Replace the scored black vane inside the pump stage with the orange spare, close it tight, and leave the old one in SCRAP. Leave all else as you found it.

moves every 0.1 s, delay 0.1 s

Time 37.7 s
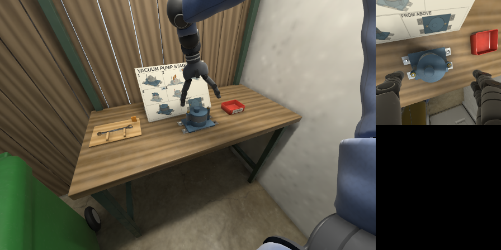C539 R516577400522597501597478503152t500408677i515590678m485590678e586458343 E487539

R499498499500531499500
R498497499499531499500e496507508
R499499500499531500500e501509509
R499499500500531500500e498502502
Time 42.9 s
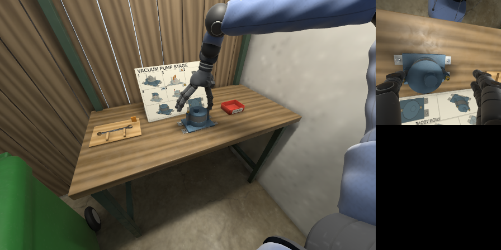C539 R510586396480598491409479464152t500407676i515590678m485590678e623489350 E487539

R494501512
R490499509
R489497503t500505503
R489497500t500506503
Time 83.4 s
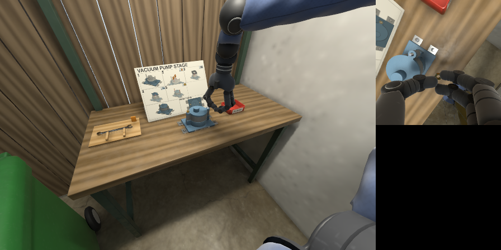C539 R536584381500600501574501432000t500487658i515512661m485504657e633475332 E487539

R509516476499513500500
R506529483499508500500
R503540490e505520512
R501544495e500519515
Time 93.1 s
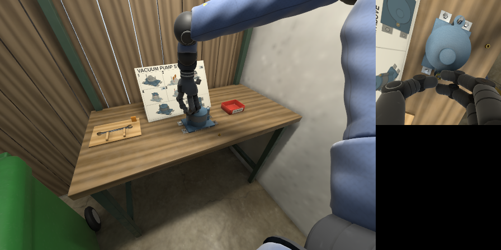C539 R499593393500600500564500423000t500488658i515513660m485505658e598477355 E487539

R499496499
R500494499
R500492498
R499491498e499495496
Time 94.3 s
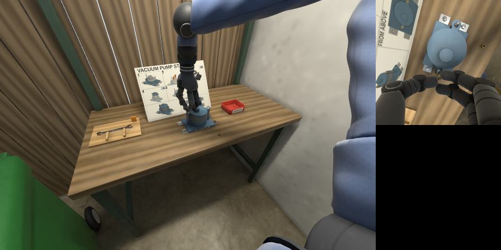C539 R499586392500600500563500423000t500488658i515513660m485505658e599473352 E487539

R510489475
R515496463500499500500
R517498457e525499487
R517500455e524499486
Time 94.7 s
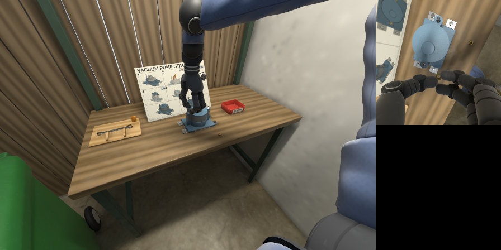C539 R505584378500600501564501423000t500488658i515513660m485505658e608471346 E487539

R516508456499499499500e523505491
R514518461e519511498
R509532475e511517508
R504542488e502522516
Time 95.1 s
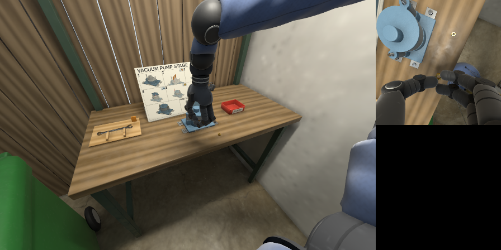C539 R512592363500600501565500424000t500488658i515513660m485505658e615475345 E487539

R500543495e498523519
R500539497500500500500e498522518
R500530498e499519514
R499521498e500515510
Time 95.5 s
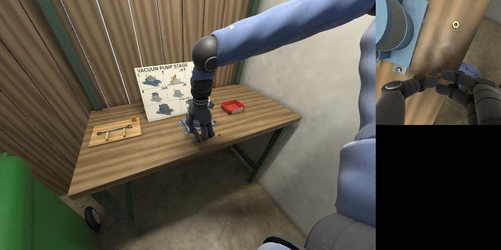C539 R512610361501600500565500424000t500488658i515513660m485505658e613483352 E487539

R499513499e501510506
R500509499
R500506499
R499506499
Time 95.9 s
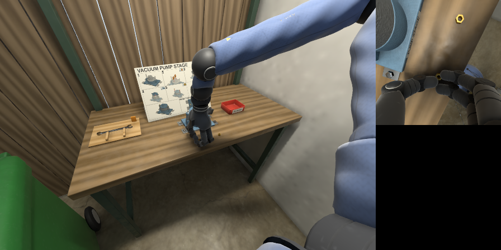C539 R512615362500600500565500424000t500488658i515513660m485505658e612486355 E487539

hold
R499500499
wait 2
Rt500503499i500496498
Rt500499500i500499500
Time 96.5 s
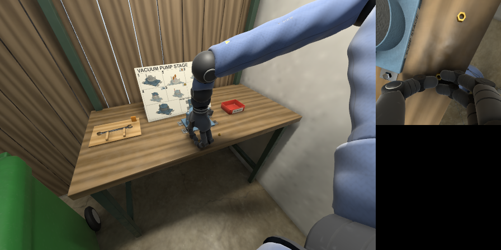C539 R512616362500600500565500424000t500488658i515513660m485505658e612487355 E487539

Rt500498500i500501500m500502500
Rt500497500i500503500m500503500
Rt500497499i500504499m500505500
Rt500492501i500508500m500511501
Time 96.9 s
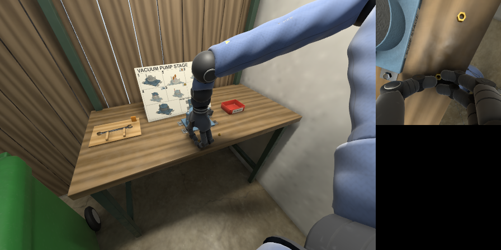C539 R512616362500600500565500424004t500485659i515515661m485507658e612487355 E487539

Rt500493500i500506500m500512502
hold
Ri500501500m500505501
hold
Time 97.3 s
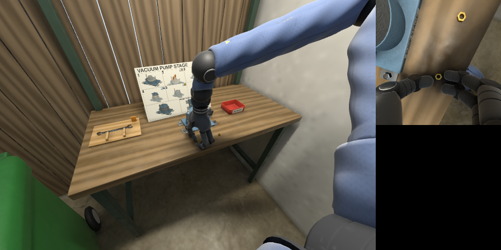C539 R512616362500600500565500424020t500478659i515521660m485519660e612487355 E487539

Rm500502500
hold
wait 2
R499489498t500496500i500504499m500504500
R499477498t500488501i500511499m500512500
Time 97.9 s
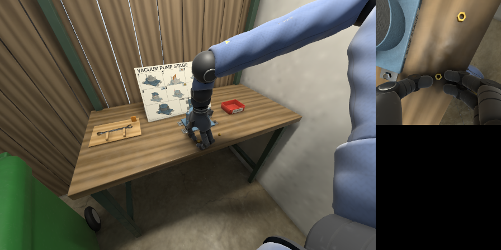C539 R512615361500600500565500424023t500477659i515522660m485522660e612486355 E487539

R500465499i500511500m500511500e508483485
R500457499e509479481
R499453499t500498500e509479480
R499452501e508480480
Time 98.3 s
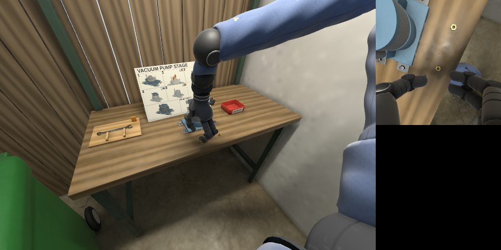C539 R512597361500600501565500424044t500466659i515532660m485532660e616477347 E487539

R499458507500497500500t500500499e505484484
R498467513500493500500e502488489
R498480519499489499500
R498491524500485499500
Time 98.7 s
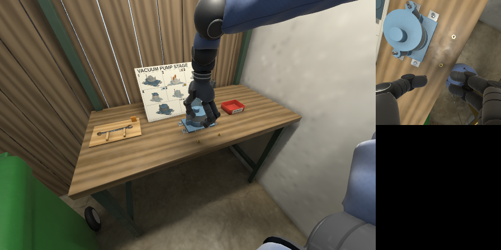C539 R512583367500600500572500431044t500466658i515532660m485533660e616471342 E487539

R498498527501484500500
R498499528501484500500
R498499528501484500500e491500504
R498499528501484500500e490499504
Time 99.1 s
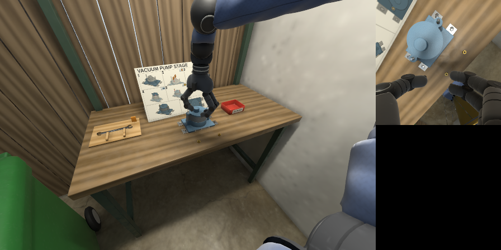C539 R511582380500600500587500451044t500466658i515532660m485533660e612471343 E487539

R498498528501484500500e491500505
R498498528501484500500
R499499526501485500500
R499499523501487500500
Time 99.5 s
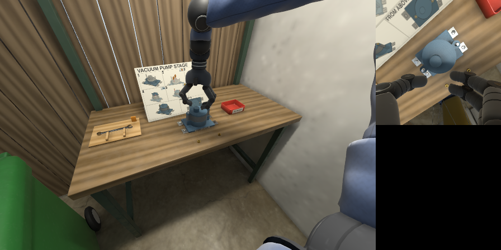C539 R511582393500600499597500474044t500466658i515532660m485533660e608471346 E487539

R499500516501490500500
R499501509501494500500
R499501504
R499499500
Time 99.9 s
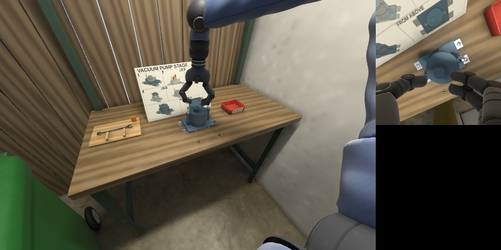C539 R511583398500600499599500484044t500466658i515532660m485533660e606471347 E487539

R499498499501500500500
hold
R499500498
R499508499
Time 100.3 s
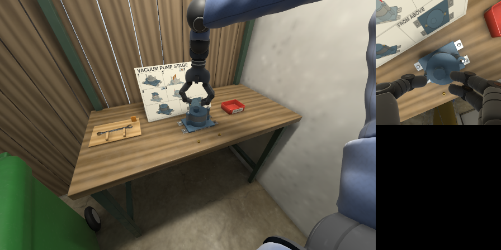C539 R511583399500600500599500484044t500466658i515532660m485533660e606471347 E487539

R500516500
R500517500e500508507
R499515499
R499512498
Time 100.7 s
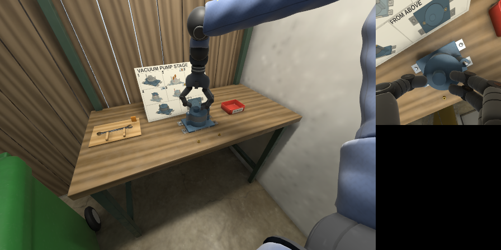C539 R511591399500600500599500484044t500466658i515532660m485533660e605474350 E487539

R500510498
R500505499
R499501499
hold
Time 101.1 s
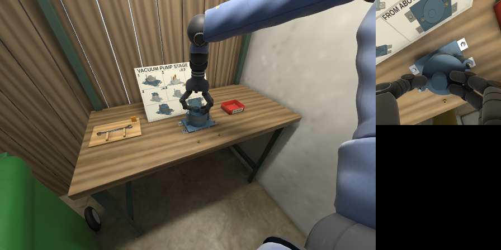C539 R511594399500600500599500484044t500466658i515532660m485533660e606476351 E487539

hold
Rt500505500i500496500m500496500
Rt500506500i500495500m500495500
Ri500495500
Rt500504500i500495500m500495500
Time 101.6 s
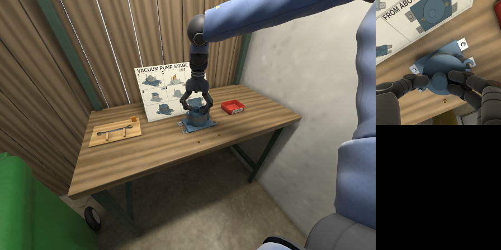C539 R511594399500600500599500484035t500471658i515528660m485528660e606476351 E487539

Ri500495500m500495500
Rt500502500i500495500m500495500
Rt500502500i500495500m500495500
Rt500503500i500495500m500495500
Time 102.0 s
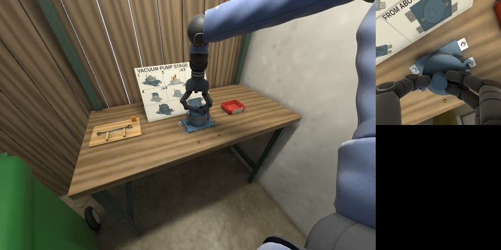C539 R511594399500600500599500484027t500474659i515523660m485523660e606476351 E487539

Rt500504500i500500499m500495500
Rt500504500i500501500m500501500
Rt500501499i500497499m500498499
Rt500505497i500493498m500494498
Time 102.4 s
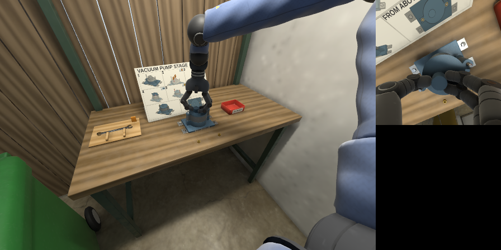C539 R511594399500600500599500484024t500476659i515522660m485522660e606476351 E487539

Rt500508495i500490496m500491496
Ri500490496m500491496
hold
Rt500509496
Rt500510495i500489495m500490495
Rt500511494i500488495m500489495
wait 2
R499498499501500499500
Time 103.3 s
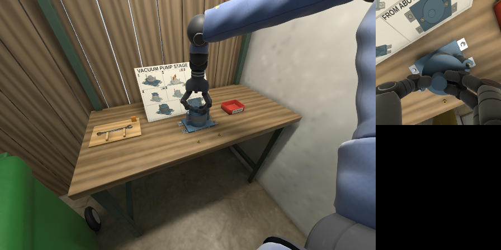C539 R511594399500600500599500484022t500477658i515521660m485521660e605476351 E487539

R499497498501500498500
R499495498501500498500
R499494499501500498500
R499493499501500498500
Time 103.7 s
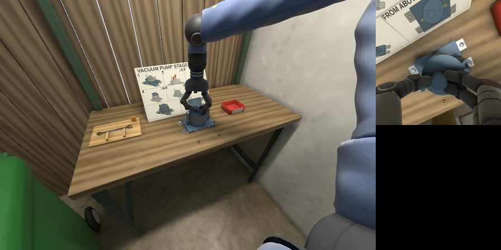C539 R511593398504600501599497484021t500477658i515521661m485521660e603474351 E487539

R499492498
R499492498
R499491499
R499490499
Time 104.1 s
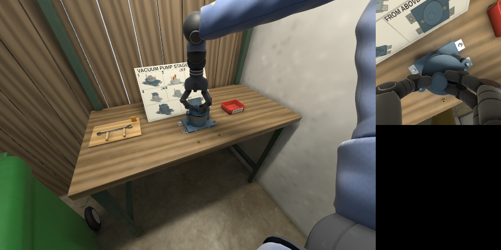C539 R511591399504600502599496484021t500477658i515521661m485521661e602473350 E487539

R499490498
R499490498
R499489499
R499489499
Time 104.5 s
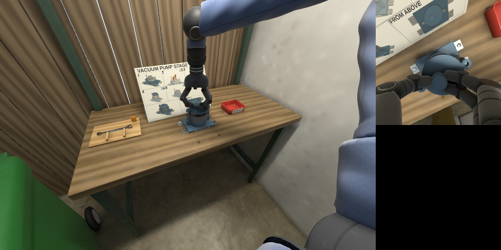C539 R511588398504600502599496484021t500477658i515521661m485521661e603471349 E487539

R499491499t500510495i500488493m500488493
R499494499
R499494499
hold
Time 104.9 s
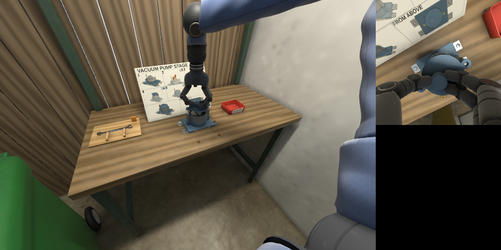C539 R511586399504600502599496484021t500477658i515521661m485521661e603471348 E487539

R499497498501500499500
Re498499499
hold
hold
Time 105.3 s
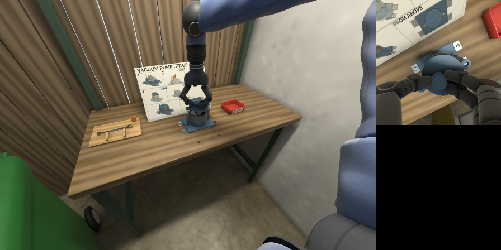C539 R511586398505600503599495484021t500477658i515521661m485521661e602470348 E487539

R506489499
R514484498
R527487497
R538494497e532504487
